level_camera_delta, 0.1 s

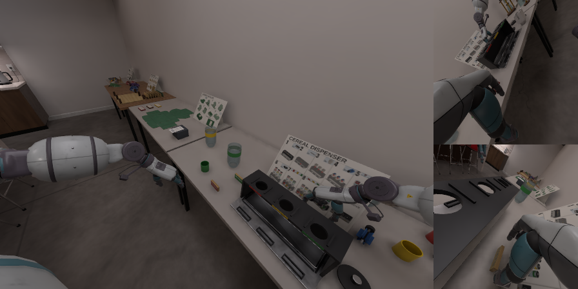R 454 608 375, 0 100 0, -67 0 74, 59, tips 22 3 153, 21 112 154, 8 54 93. L -229 573 490, 1 97 22, -100 -1 9, 59, tips 21 -3 153, 21 -112 154, 9 -54 93. Base. Camera 682, 0 56 83, 100 0 0

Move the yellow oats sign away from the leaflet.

R499525500500500500501t500500500i501499500m500500500 L500500500500500500499t500500500i500500500m500500500 B500500500
